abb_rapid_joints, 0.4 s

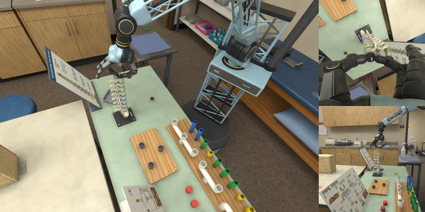R joints 13 31 -24 90 12 51 12, 706 -389 372, 12 -14 -98, 62 -77 18, 19, tips 0 -24 158, 30 100 174, 0 17 161, -30 110 169. Torso joints 502. Base. Camera 1106 129 934, -53 -34 -78, -62 78 8
MoveAbsJ [13.0,31.5,-23.9,90.0,11.6,51.1,12.0], vmax, fine, tool0;
g_MoveTo 18.6;
Set_thumb [0.0,-24.5,157.8];
Set_index [30.3,99.6,174.0];
Set_middle [0.0,17.4,160.8];
Set_ring [-30.3,109.7,169.1];
Set_torso [502.3];
Set_base [0.0,0.0,0.0];

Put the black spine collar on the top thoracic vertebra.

MoveAbsJ [13.0,31.5,-23.8,90.2,11.7,50.8,12.0], vmax, fine, tool0;
g_MoveTo 4.0;
Set_thumb [0.0,-22.5,156.8];
Set_index [30.3,99.5,174.1];
Set_middle [0.0,13.4,158.8];
Set_ring [-30.3,111.6,167.5];
Set_base [0.1,0.0,0.0];
